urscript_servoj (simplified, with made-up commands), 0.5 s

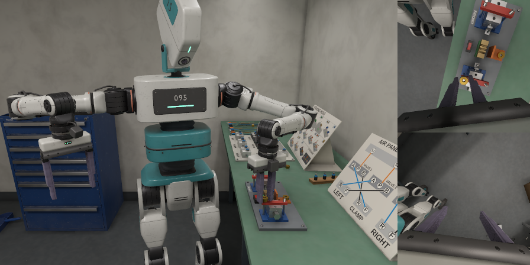R joints 95 83 -85 123 -84 98 15, 345 -369 209, 0 0 -100, 44 -90 0, 100. L joints 56 61 -65 124 -106 94 68, 361 258 90, 0 0 -100, -15 99 0, 31. Torso joints 393. Base. Camera 1150 -167 602, -93 22 -29, 23 97 -2
right: servoj([1.6498, 1.4498, -1.4758, 2.1490, -1.4677, 1.7120, 0.2557])
right: rq_move(55)
left: servoj([0.9723, 1.0721, -1.1285, 2.1718, -1.8487, 1.6471, 1.1794])
left: rq_move(193)
set_torso([0.393])
set_base([0.000, 0.000, 0.0000])

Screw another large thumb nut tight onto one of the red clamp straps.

left: servoj([0.9208, 1.0635, -1.0698, 2.1766, -1.8625, 1.6675, 2.3095])
set_base([0.000, 0.000, -0.0002])
